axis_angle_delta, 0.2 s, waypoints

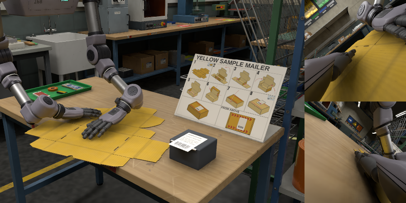R 181 23 753, 6 34 -94, 13 93 35, 30, tips 55 104 75, 30 144 96, 5 154 101, -20 145 97, -44 122 85. L 370 -2 767, -2 -28 -96, 7 96 -28, 26, tips 56 -104 74, 30 -140 101, 5 -150 106, -20 -143 100, -44 -122 86. Base. Camera 1287 -744 1342, -62 71 -33, 75 66 0

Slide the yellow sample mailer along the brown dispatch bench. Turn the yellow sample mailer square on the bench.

right position: -0.2 -0.4 -0.6; rotation: -0.91 0.33 -0.24 2.8; gripper: 1.4; thumb: 0.1 0.0 0.0; index: -0.1 -0.5 0.5; middle: 0.0 -1.3 1.3; ring: 0.1 -0.4 0.5; little: 0.0 -0.1 0.0
left position: 0.0 1.9 1.0; rotation: 0.46 -0.03 0.89 5.4; gripper: 2.2; thumb: 0.0 0.0 0.0; index: 0.0 -0.1 -0.1; middle: 0.0 0.6 0.6; ring: 0.0 -0.1 -0.2; little: 0.0 0.0 0.0
base: 0.0 0.0 0.0
